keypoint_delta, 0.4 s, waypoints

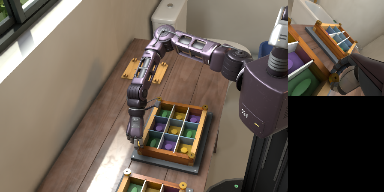R -85 999 833, 0 100 0, -15 0 -99, 17, tips 7 26 104, 21 52 105, 5 57 105, -8 34 53, -17 33 47. Base. Camera 1076, -5 67 74, 100 7 0

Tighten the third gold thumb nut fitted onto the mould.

R497500500504500483494500517t511526490i497490496m499485494r500500497l500500498 B500500500
